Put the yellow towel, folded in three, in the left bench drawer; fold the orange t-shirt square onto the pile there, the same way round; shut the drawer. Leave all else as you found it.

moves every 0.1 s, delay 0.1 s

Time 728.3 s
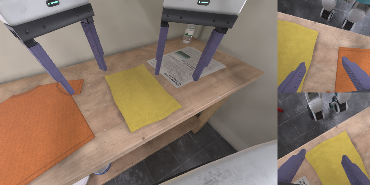C548 R525553312494599492402495518092e600492292 L467552308510599499439505421092e417476248 E482548

R507525507498514501494 L517526499499483497493
R507525506497514501500 L517526499499483497500
R507525506497514501493 L517525499499483497494
R506525507498513501500 L516525499499484497500e514499504
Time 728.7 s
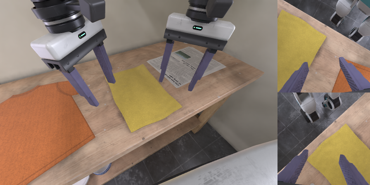C548 R528566316490599489409495541079e604499294 L475566307515599500464506407078e421477250 E482548

R506525507498513501494e510520504 L516525499499484497493
R506524507498513501500e511524505 L517524499499484497500
R506524507498513501494e510522503 L516524499499484497495
R506523507498513501500 L515524499500484498500
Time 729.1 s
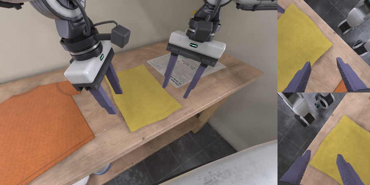C548 R531576318487598488418496557066e608507295 L482575307518598502486505401065e428476253 E482548

R506522507498513501494 L514523499500485498494
R506521506498512501500e507516500 L514521499499486497500
R505521506498511501496e507517500 L514521500499486497495
R505520506498511501500e506514499 L513520499499487498500
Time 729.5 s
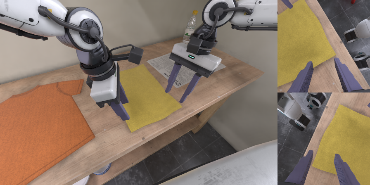C548 R534587322482598487433497574054e612515295 L489587306521598506513503401054e435477256 E482548

R505518505498510501495 L512519499500488498496
R504516505499509501500 L511517499500489498500
R504515505499509500497 L510515500499490498497
R504514504499508500500 L509514500499491498500
